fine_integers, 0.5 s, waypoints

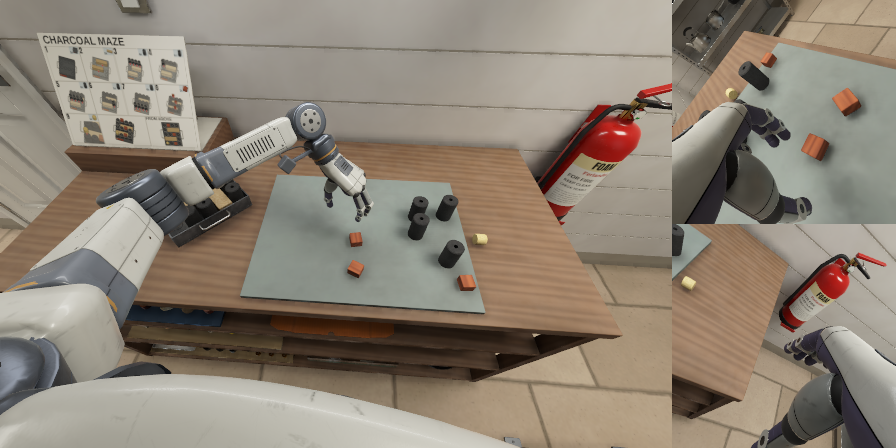R 360 -517 262, 0 0 -100, 100 0 0, 96, tips 15 -12 123, 21 106 124, 4 106 125, -13 107 122, -28 104 102. L 550 83 107, 0 0 -100, 27 96 1, 66, tips 15 -6 125, 24 -87 126, 6 -87 126, -10 -41 66, -21 -39 59. Base. Head 12 52. Camera 124 15 600, 60 13 -79, 21 -98 0
36001,-51651,26210,-22207,-22216,22,9600,1495,-1203,12306,2111,10564,12424,395,10632,12532,-1254,10668,12163,-2814,10436,10223,55036,8306,10705,4236,31090,71,6589,1528,-614,12450,2373,-8664,12555,578,-8742,12565,-1022,-4068,6568,-2106,-3921,5930,0,0,0,2080,9086

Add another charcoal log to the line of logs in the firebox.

35986,-51648,26222,-22208,-22216,-2,9600,1492,-1200,12307,2113,10562,12425,393,10631,12533,-1256,10666,12164,-2815,10434,10224,57929,-10725,10390,4262,31139,75,6628,1467,-574,12440,2377,-8658,12558,572,-8842,12562,-1025,-4056,6505,-2072,-3924,5930,-1,10,-1,2075,9086
